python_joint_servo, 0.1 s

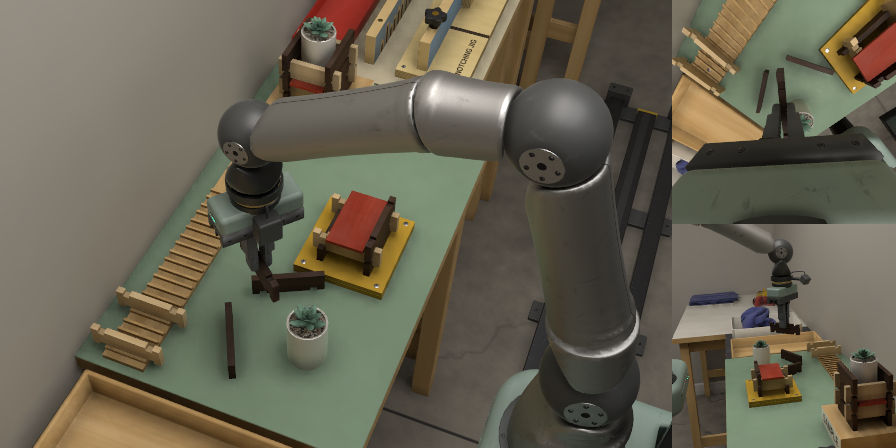R joints -8 11 -12 109 3 60 36, 480 -15 151, 0 0 -100, -65 -76 0, 8. Torso joints 457. Camera 113 688 1135, 23 -61 -76, -93 -37 2
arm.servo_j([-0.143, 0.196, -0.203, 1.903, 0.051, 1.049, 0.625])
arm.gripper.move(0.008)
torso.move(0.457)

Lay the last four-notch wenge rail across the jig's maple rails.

arm.servo_j([-0.089, 0.187, -0.271, 1.913, 0.053, 1.053, 0.738])
arm.gripper.move(0.000)
